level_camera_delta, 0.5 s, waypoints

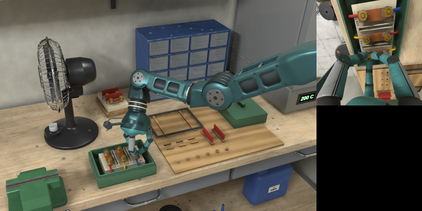R -60 754 922, -1 100 0, 27 0 96, 10, tips 0 -13 152, 12 7 152, -11 7 152. Base. Camera 833, 1 53 85, 100 -2 0

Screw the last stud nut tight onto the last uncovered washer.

R501502500500560499490t500513493i483489489m516489489 B500500500
